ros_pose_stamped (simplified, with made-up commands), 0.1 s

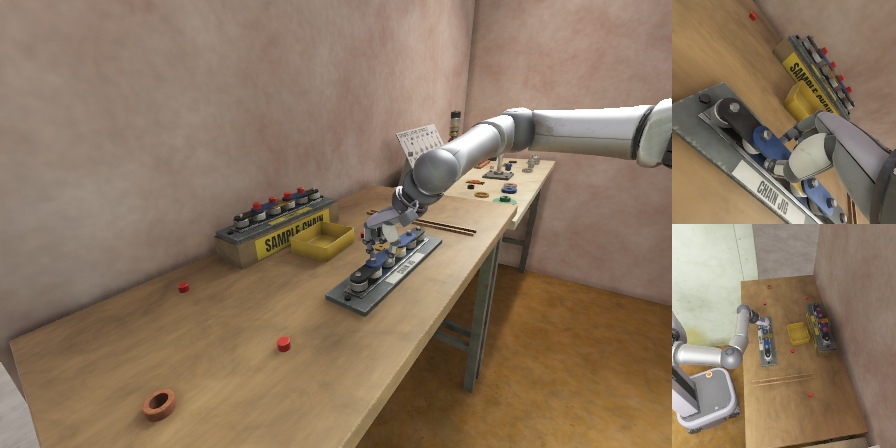R 533 -49 50, 0 1 -100, 96 -28 0, 14, tips 12 20 104, 12 57 105, 6 37 53, -8 37 46. Base. Camera 376 466 340, 41 -83 -38, -91 -42 -6
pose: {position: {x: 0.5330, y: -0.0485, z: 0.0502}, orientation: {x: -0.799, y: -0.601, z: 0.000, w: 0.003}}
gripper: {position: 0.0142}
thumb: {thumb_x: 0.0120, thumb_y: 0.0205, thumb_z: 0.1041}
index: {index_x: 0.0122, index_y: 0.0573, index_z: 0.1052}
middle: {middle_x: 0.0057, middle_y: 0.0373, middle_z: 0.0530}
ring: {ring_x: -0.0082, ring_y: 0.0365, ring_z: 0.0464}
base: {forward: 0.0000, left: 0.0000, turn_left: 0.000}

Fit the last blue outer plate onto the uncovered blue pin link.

pose: {position: {x: 0.5326, y: -0.0481, z: 0.0501}, orientation: {x: -0.799, y: -0.601, z: 0.000, w: 0.003}}
gripper: {position: 0.0130}
thumb: {thumb_x: 0.0116, thumb_y: 0.0194, thumb_z: 0.1041}
index: {index_x: 0.0123, index_y: 0.0574, index_z: 0.1051}
middle: {middle_x: 0.0057, middle_y: 0.0369, middle_z: 0.0533}
ring: {ring_x: -0.0082, ring_y: 0.0366, ring_z: 0.0463}
base: {forward: -0.0001, left: 0.0000, turn_left: 0.000}
